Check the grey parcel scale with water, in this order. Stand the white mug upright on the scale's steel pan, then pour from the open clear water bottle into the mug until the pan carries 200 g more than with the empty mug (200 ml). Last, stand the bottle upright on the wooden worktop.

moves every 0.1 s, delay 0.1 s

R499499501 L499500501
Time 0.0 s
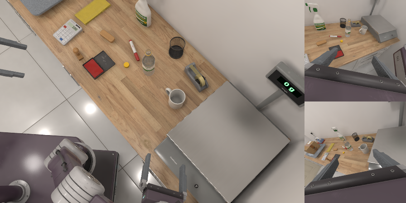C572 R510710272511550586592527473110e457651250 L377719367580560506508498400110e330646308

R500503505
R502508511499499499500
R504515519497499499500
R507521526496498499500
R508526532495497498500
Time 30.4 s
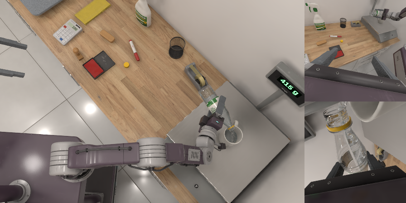C572 R571757339538527588469594484060e498695276 L377719367580560505508498400110e330646308

hold
R498498500501500500500
R498497500
hold
hold
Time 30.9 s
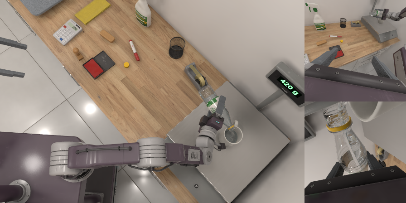C572 R571757339538527588469594485060e498695276 L377719367580560505508498400110e330646308

hold
hold
hold
hold
hold
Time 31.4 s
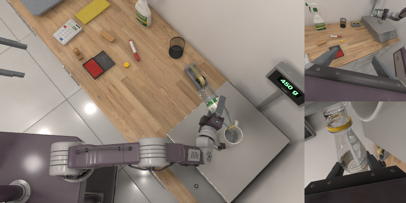C572 R571757339538527588469594485060e498695276 L377719367580560505508498400110e330646308

hold
hold
hold
hold
hold
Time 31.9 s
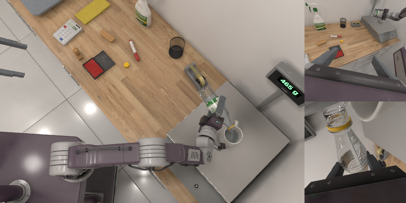C572 R571757339538527588469594485060e498695276 L377719367580560505508498400110e330646308

hold
hold
hold
hold
R499498499501500500500
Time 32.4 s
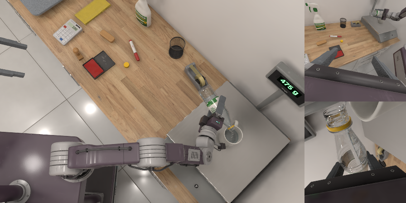C572 R571757339538527588469594485060e498695276 L377719367580560505508498400110e330646308

hold
hold
hold
hold
hold
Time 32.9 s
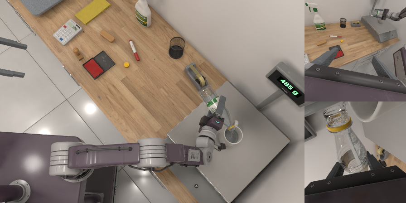C572 R571757339538526589469594486060e498695276 L377719367580560505508498400110e330646308

hold
hold
hold
hold
hold
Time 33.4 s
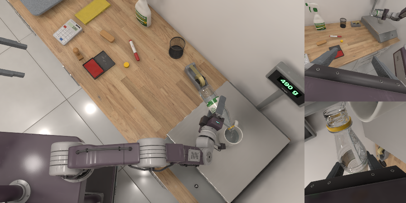C572 R571757339538526589469594486060e498695276 L377719367580560505508498400110e330646308

hold
hold
hold
hold
R498500500498500500500
